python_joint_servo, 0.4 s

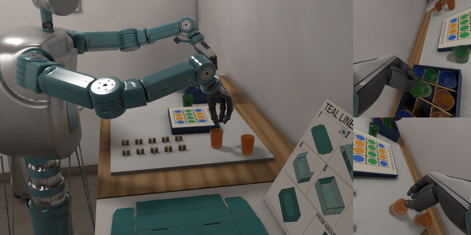R joints 86 39 -62 65 87 -69 -25, 652 -255 101, 0 0 -100, 71 70 0, 13, tips 15 33 124, 21 61 125, 4 61 125. L joints 90 35 -61 61 82 -73 -18, 665 250 122, -4 2 -100, -78 62 4, 0, tips 15 -40 124, 22 -51 125, 4 -53 125. Torso joints 267. Base. Camera 468 -1614 613, 3 94 -34, 100 -5 -3
right.servo_j([1.504, 0.689, -1.089, 1.139, 1.522, -1.199, -0.429])
right.gripper.move(0.013)
right.move_thumb(0.015, 0.033, 0.124)
right.move_index(0.021, 0.061, 0.125)
right.move_middle(0.004, 0.061, 0.125)
left.servo_j([1.563, 0.612, -1.070, 1.057, 1.426, -1.270, -0.307])
left.gripper.move(0.000)
left.move_thumb(0.015, -0.040, 0.124)
left.move_index(0.022, -0.051, 0.125)
left.move_middle(0.004, -0.053, 0.125)
torso.move(0.267)
base.move(0.000, 0.000, 0.000)

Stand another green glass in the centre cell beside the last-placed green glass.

right.move_thumb(0.015, 0.032, 0.124)
left.servo_j([1.481, 0.610, -1.073, 1.054, 1.402, -1.201, -0.331])
left.move_thumb(0.016, -0.047, 0.122)
left.move_index(0.021, -0.048, 0.124)
left.move_middle(0.004, -0.050, 0.123)
